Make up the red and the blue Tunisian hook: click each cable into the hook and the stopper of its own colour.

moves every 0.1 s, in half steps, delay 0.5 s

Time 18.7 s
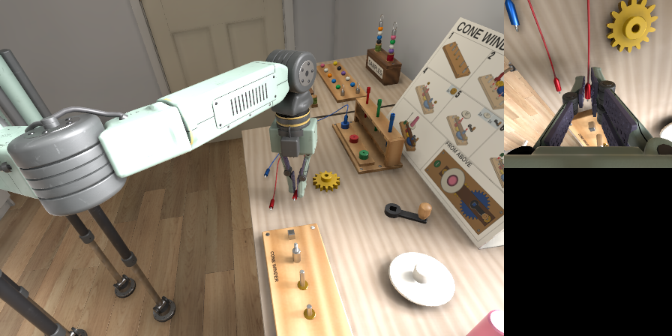C538 R514607374500599486593495464008e446540325

R548480559477546430500
R551492563486538422500
R554498568494530415500
R555502573503522410500
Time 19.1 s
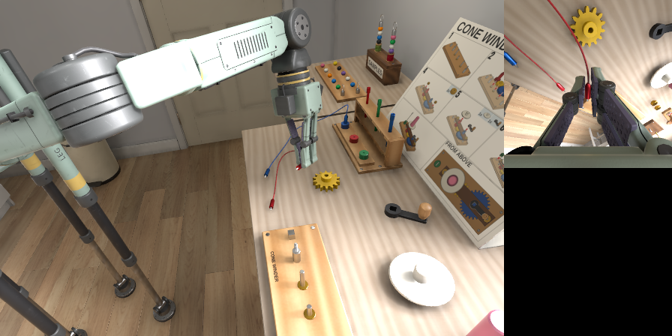C538 R520594381511591460564463433008e451530344

R554502570512514408500
R552504570522506409500
R552508568531500409500
R548514560535494416500
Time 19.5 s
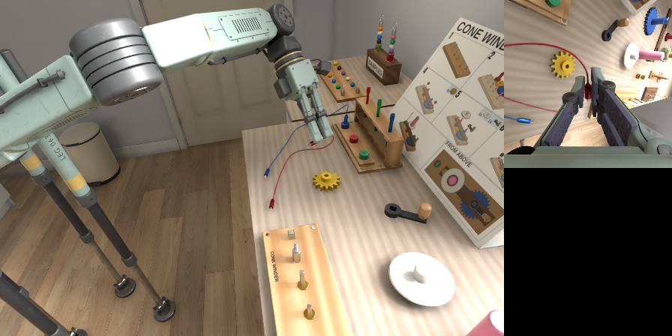C538 R529590392533575442521434427008e453529357

R541524548534488428500
R532534535530486442500
R523540521522488456500
R516542509514492471500
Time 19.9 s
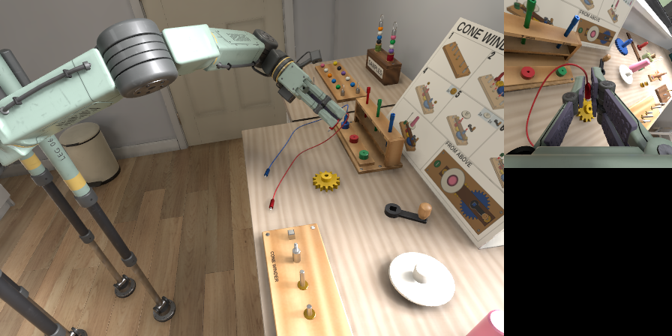C538 R542590408569542441465449422008e456536372

R512540501507494481500
R507528498503496488500
R502520499500498494500
hold
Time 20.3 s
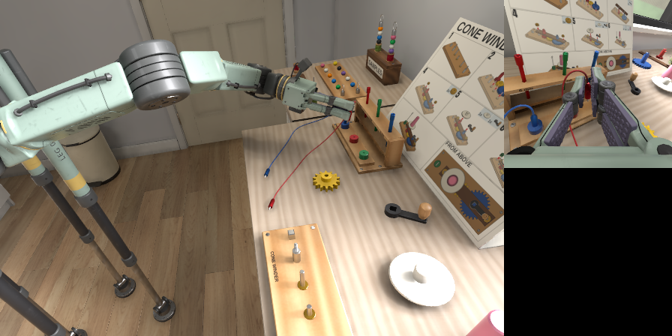C538 R549594417587516453455488412008e458546375

R501504498500500500500
hold
hold
hold
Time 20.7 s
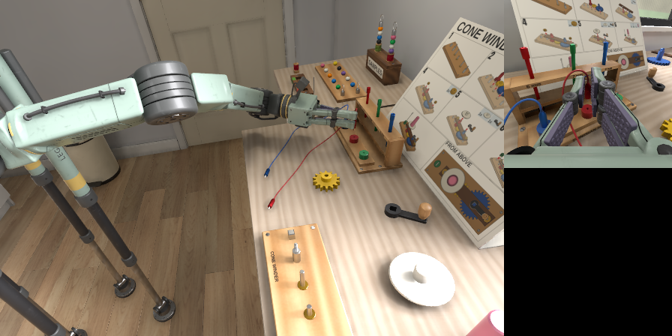C538 R552601418590507457457498410008e459552376

R500504500501500498500
R500510500
R500516500499500498500
R500514500
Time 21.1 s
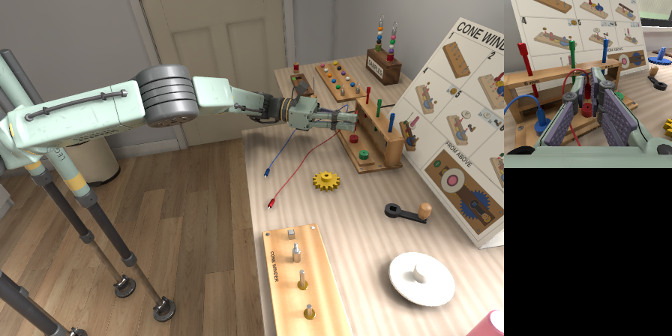C538 R552602418590506457457498410008e459553376

R500510500
R500508500
R500510500
R500512500502500501500
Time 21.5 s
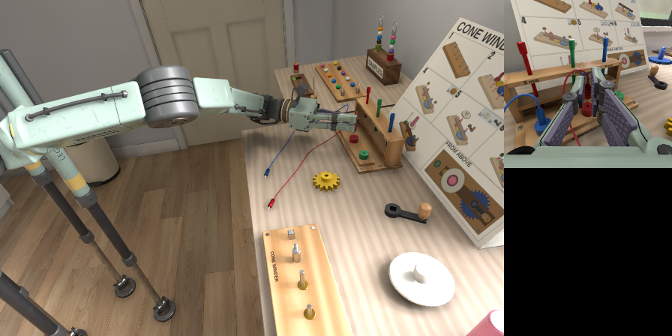C538 R552603418590506457457499410008e459554376

R501516498508500500500
R499518496513500497500
R500522494518500496500
R499522496515500498500
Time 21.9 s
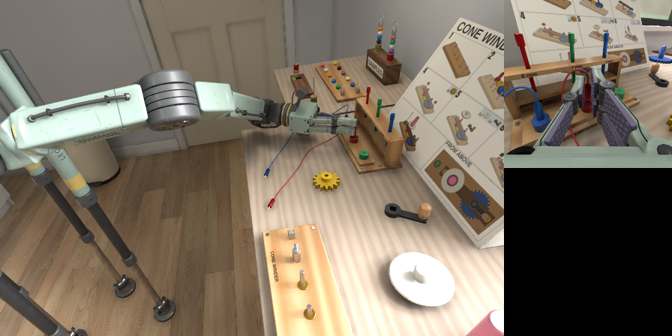C538 R552605418590504457457499410008e459556377

R502522501498500506500
R505516505480500513500
R506516508470500519500
R504516507475500516500
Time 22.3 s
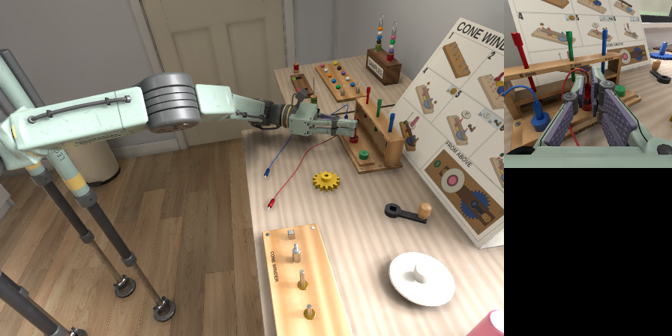C538 R552606417590504457457505410008e459557376

R501516502496498507500
R499516496515498498500
R499516496518498496500
R501516498508500500500
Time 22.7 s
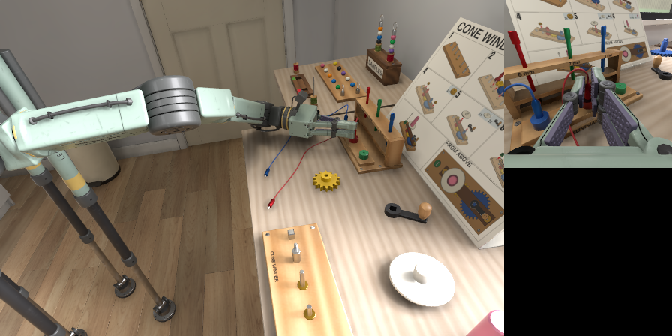C538 R552607418590505457457499410008e459557378

hold
hold
R500508500501500502500
R498500501500500500500
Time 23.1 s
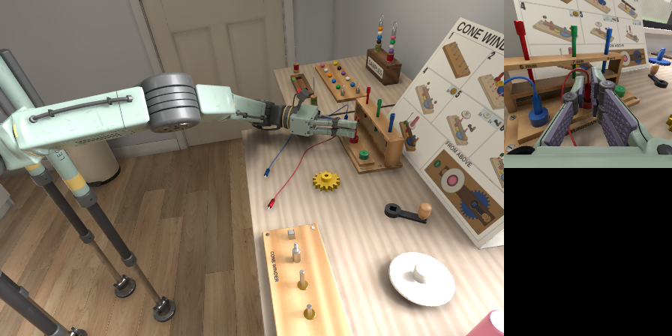C538 R552607418590505457457498410008e459557377

R498494501
R498490501
hold
R500496500
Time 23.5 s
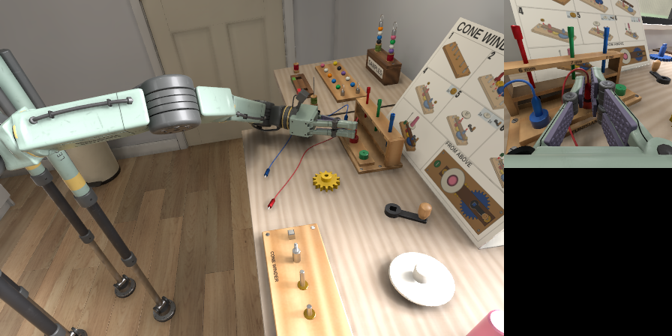C538 R552607418590504457457499410008e459558377

hold
hold
R500504500
R500510500500500500512
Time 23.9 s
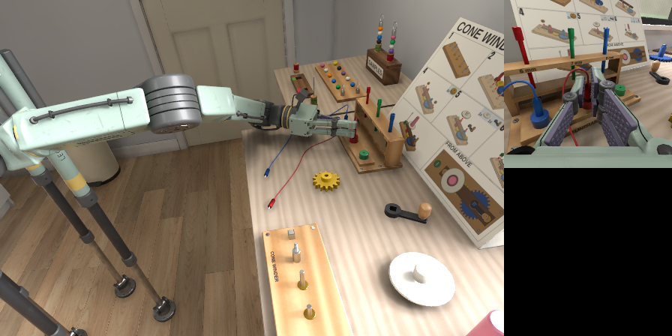C538 R552606418590504457457499410008e459557377

hold
hold
hold
hold
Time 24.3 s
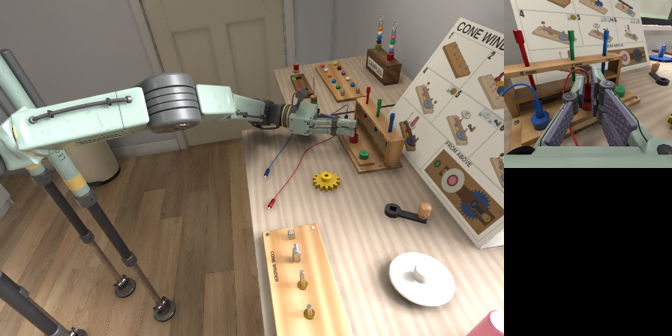C538 R552606418590504457457499410008e459557377

hold
R496500501
R489500503
R478498504501500502500
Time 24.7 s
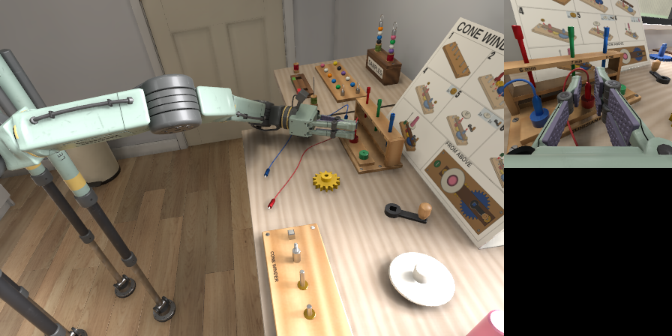C538 R552607418590504457457499410020e459557377

R467494506501500504500
R460488504501500513500e498464483
R455484498501500521500e498454477
R457478491499498533500
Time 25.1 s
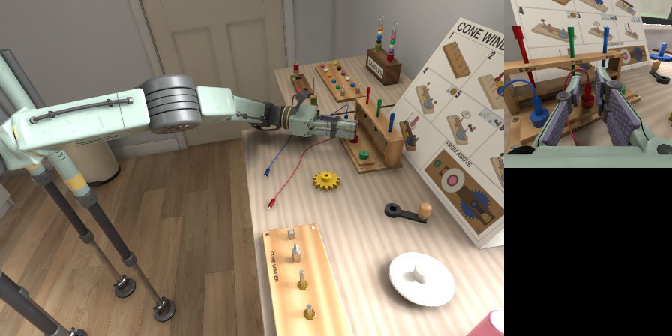C538 R551607418590504457457499410020e459557377

R457474482498496545500
R460470471495494559500
R458470462490488568500
R457478453484480574500e477448409
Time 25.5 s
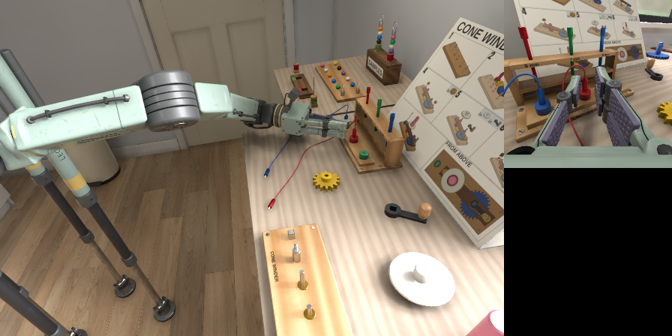C538 R544606419590510457457497410020e459551373

R450488445482470576500e475470400
R445496436479462577500e476500390
R442502431480454575500e471502399
R441508428484446574500
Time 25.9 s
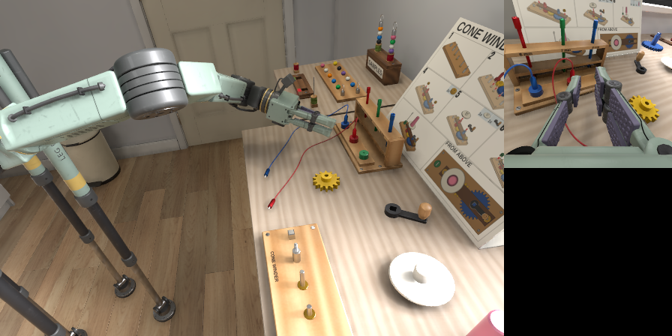C538 R535600414583539460465481408020e456537360

R439508428489442574500
R438510430494440569500
R438512430499438566500
R443518435505442559500
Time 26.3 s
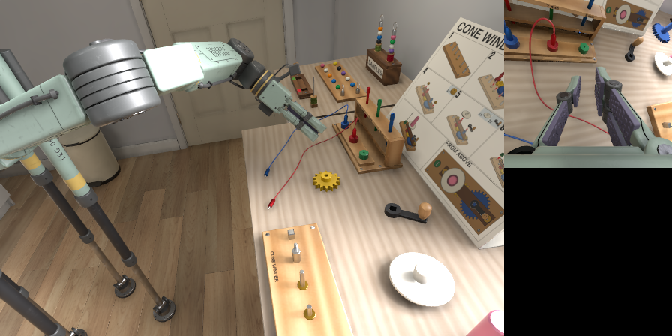C538 R525598403562572468502459409020e451534339

R451524443509450550500
R459530454510460540500
R470528465509470527500
R481524476506482518500
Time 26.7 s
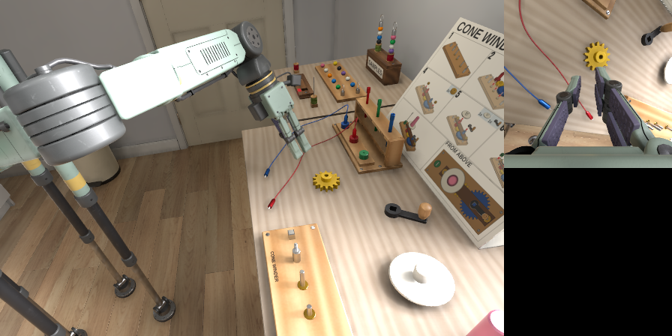C538 R512600388530594481557467425020e443534323

R489518487503490511500
R493510494
hold
R500500500
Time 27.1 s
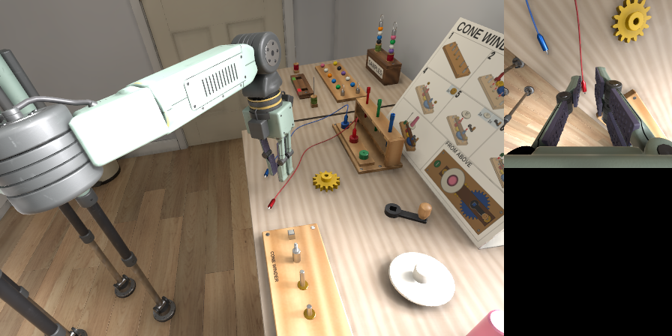C538 R502604378503600493585493448020e440541315

hold
R502502501
R501512498
R501526498
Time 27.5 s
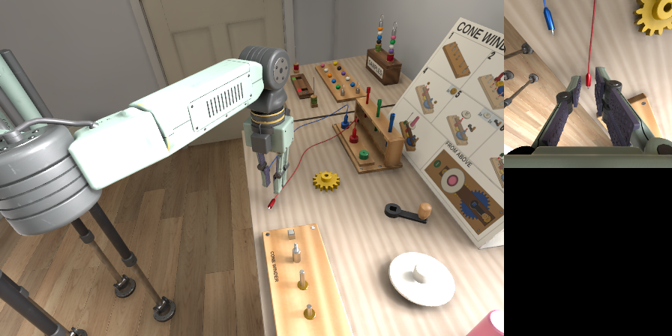C538 R500608375497600495589500454020e439543313

R501542498
R500548500498500499500
R500538500
R500520500
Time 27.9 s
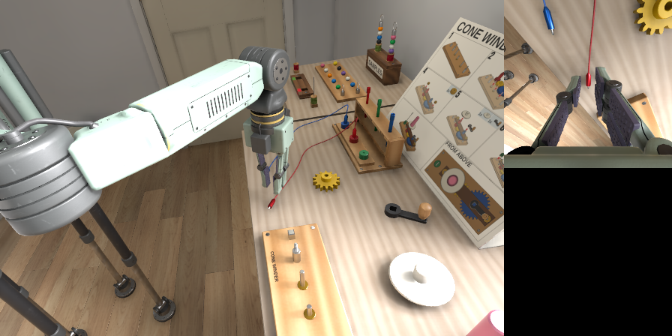C538 R500608375497600495588500453020e440543313

R500508500
hold
hold
R500504500500500500480
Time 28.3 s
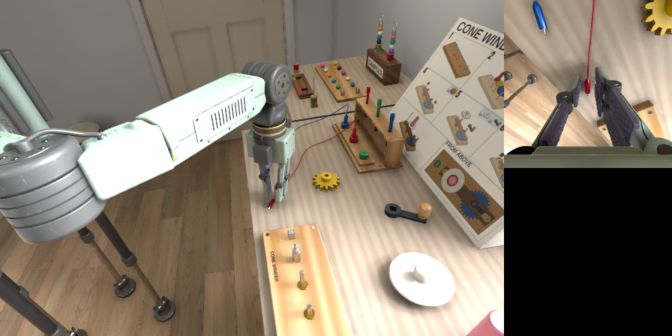C538 R500616375497600494588500453020e440547313

hold
hold
R498504499
hold
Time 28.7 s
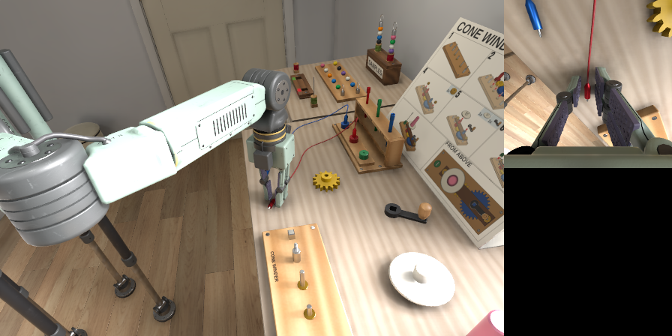C538 R500617375497600494588499453020e440547313

hold
hold
hold
hold
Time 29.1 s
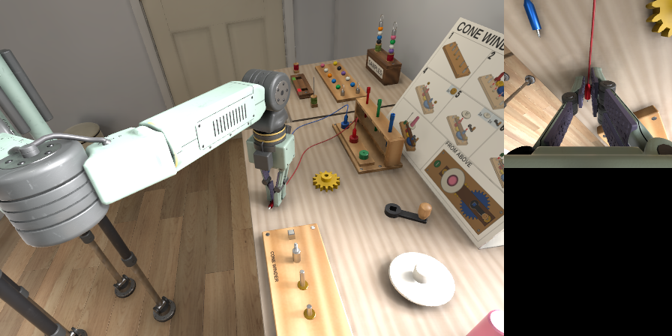C538 R501618375498600494588499453009e440547313

hold
R500494500
R501484502502502499500
R511468511508504492500
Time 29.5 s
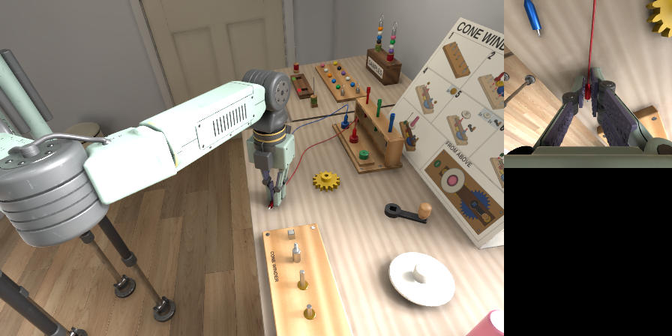C538 R501618375498600494588499453008e440547313

R521456520514504485500
R537442533522506479500
R550436545529510470500
R564436556537512464500
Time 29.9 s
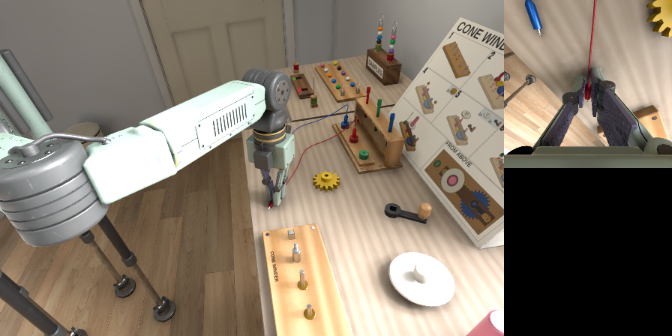C538 R501616375498600494588499453008e440547313

R575438568544514460500e492528483
R585442577546512459500e502544492
R588446580546512459500
R592450583546510459500
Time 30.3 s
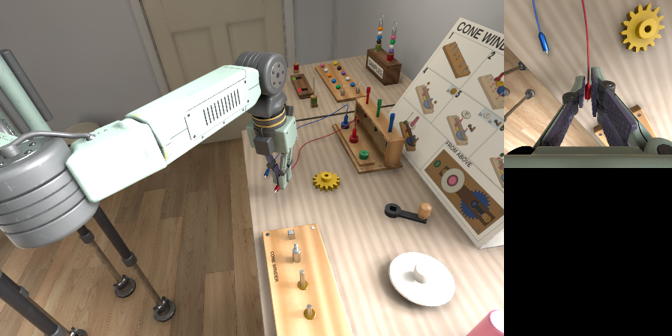C538 R506607380509599506586495450008e438545311

R595450586548508461500
R595452586547508463500
R595452587547508463500
R591454585547506463500
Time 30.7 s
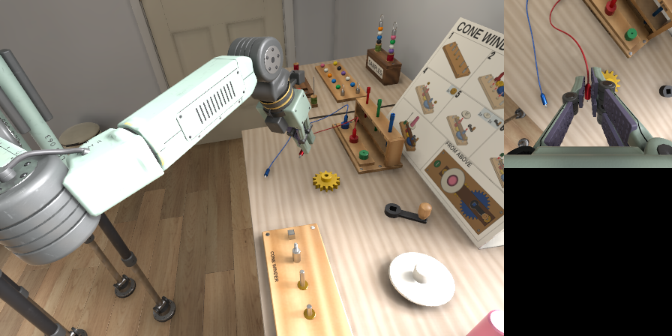C538 R524593396540585534578489438008e438552309

R586458579547504463500
R578470571544504466500
R566486561539504469500
R550498545532502473500
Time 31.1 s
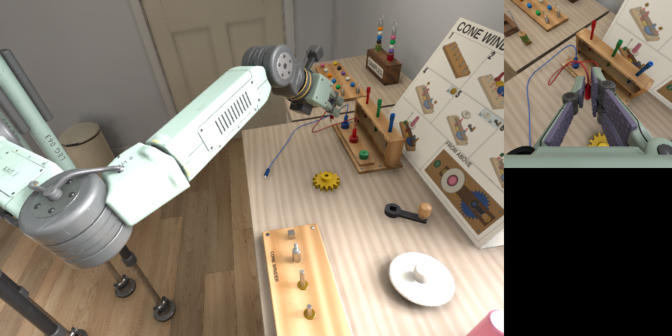C538 R544583414561557555571491430008e444563316

R533508530524500480500
R518512517516500486500
R508512510508500492500
R503508503503502497500
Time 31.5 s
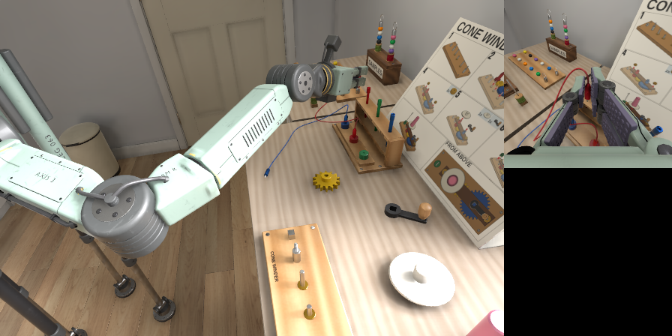C538 R558576427571527565568496427008e448573325

hold
hold
hold
R500504500
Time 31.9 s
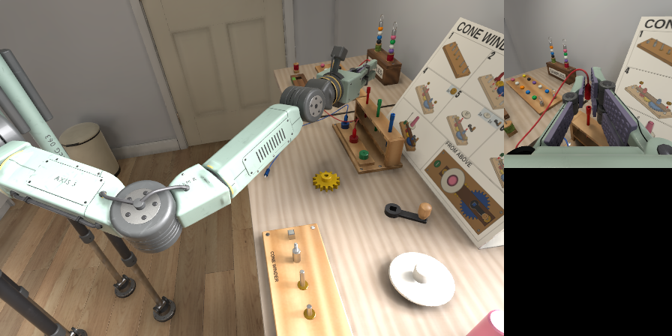C538 R564578432573507568568499427008e450584334

R501508498501500498500
R502512499501500496500
R502514499
R500512500
R500510500
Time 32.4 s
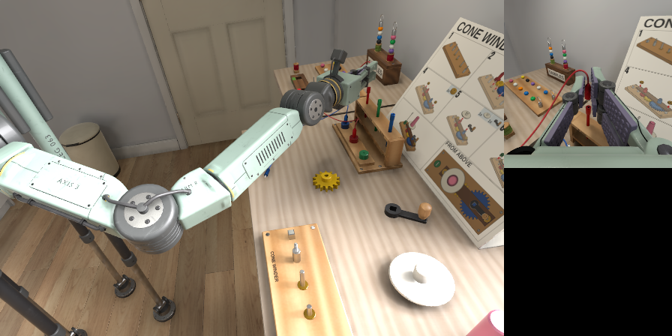C538 R565578433574506567567499426008e450586335

R500508500
R502512501
R502516499502500507500
R505518497507500512500
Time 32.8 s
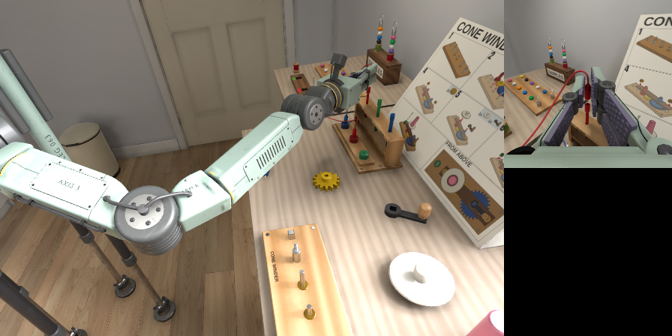C538 R565580432574505567567498426008e449587335

R505522495508500515500
R505524497507500512500
R501522502495500503500
R498522508482500491500
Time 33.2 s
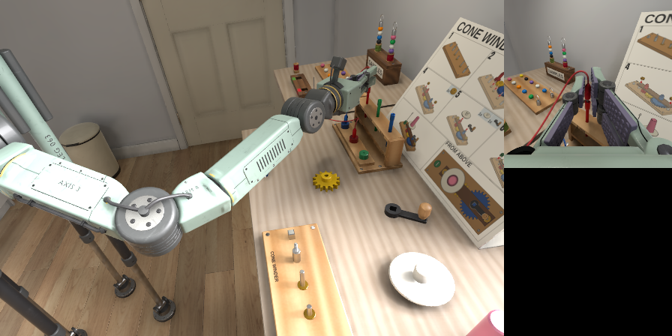C538 R565581432574504567567498426008e449588335

R495522509474500483500
R496524507474500483500
R499516502492500498500
R505516497509500513500
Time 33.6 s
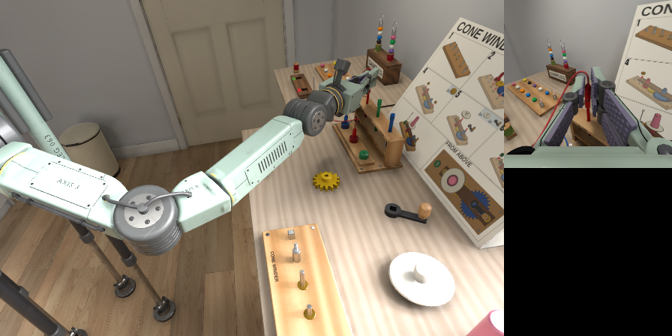C538 R565582432573504568567507426008e449587335

R505516497510500515500e503488497
hold
hold
hold
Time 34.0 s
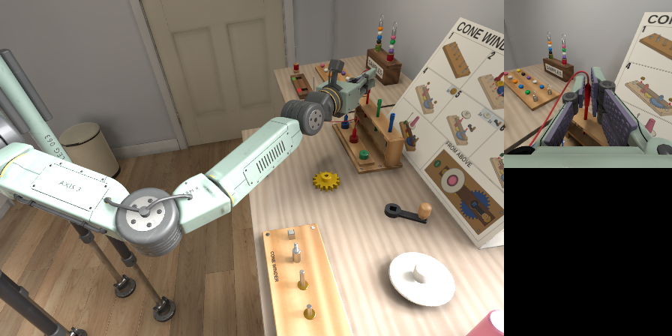C538 R565583433574504567567490427008e449589335

R500508500499500502500
R500500500
R500494500
R500490500500500500500
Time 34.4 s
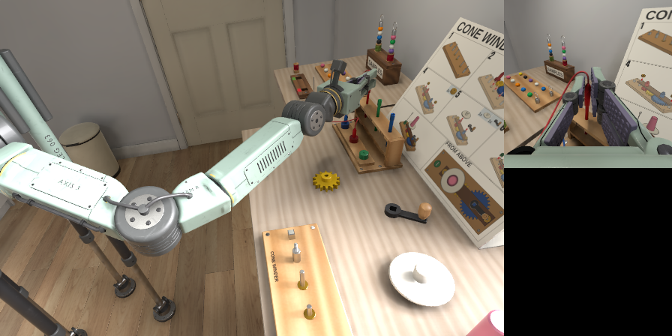C538 R565583432574504567568497426008e449587335

hold
hold
hold
R500504500
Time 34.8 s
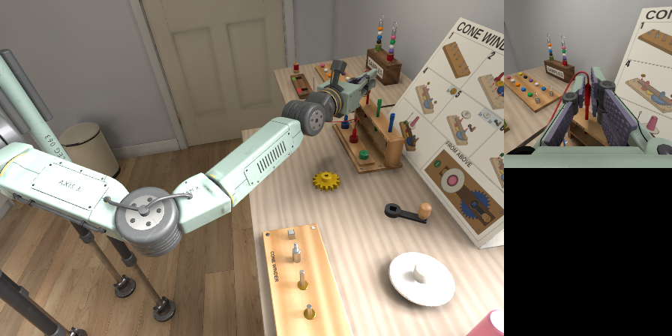C538 R565583432574505567568497426008e449587335

R500508500500500500512
R500508500
hold
hold
hold
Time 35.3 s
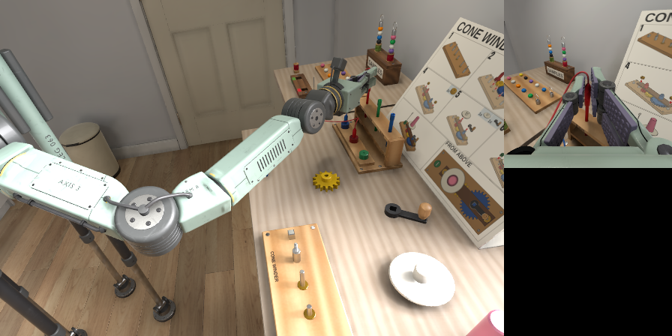C538 R565582432574504567568497426008e449587335

hold
R497500495
R492498490
R487498480499500502500
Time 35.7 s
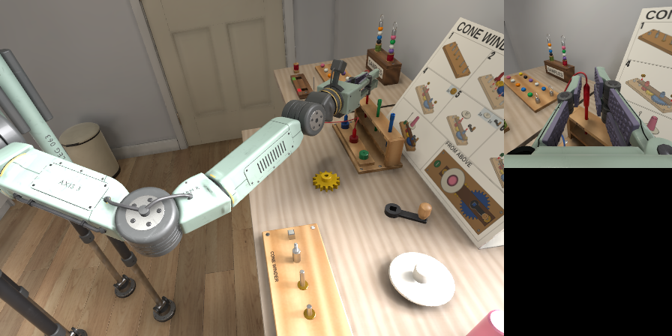C538 R565583432574504567568497426020e449588335

R481496472497500505500
R478492467489500510500
R476486467484500514500e493454457
R474482472474498520500
R473480476466498526500
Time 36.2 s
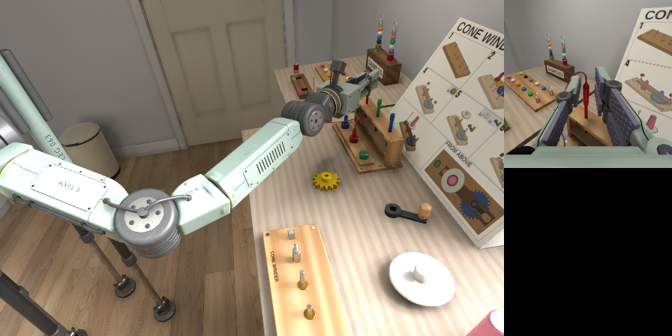C538 R564583431574505567568497426020e448589333

R468484481456498532500
R455492482448496538500
R435502480444492539500
R416514473442488538500
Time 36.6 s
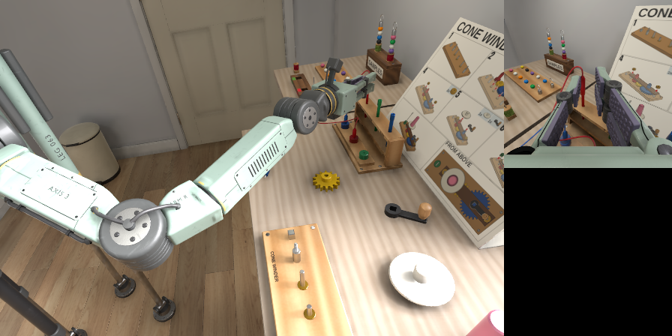C538 R559581424573516566567496426020e446580324

R401530469442486538500
R388536464442484540500
R382538462445480541500
R380542462447478542500
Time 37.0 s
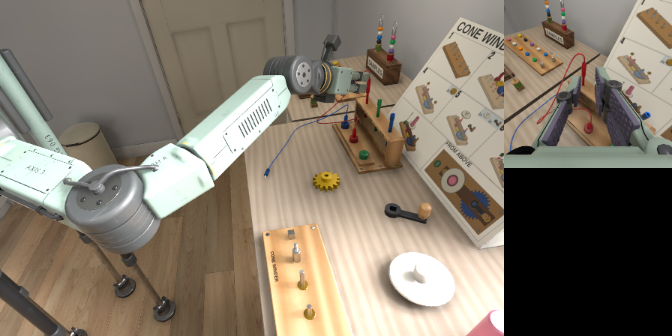C538 R551578420564552557571489430020e448557323

R390546464452478541500
R399552469456480540500
R416558473463484536500
R431564479471486530500
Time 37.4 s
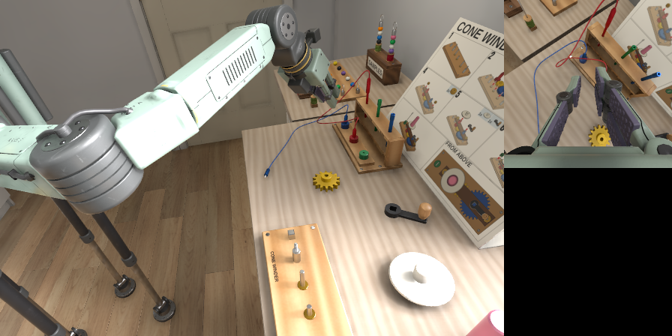C538 R534583414544582537579484441020e447545324

R454562486482492520500
R469556492490494514500
R483540495494496509500
R490526497
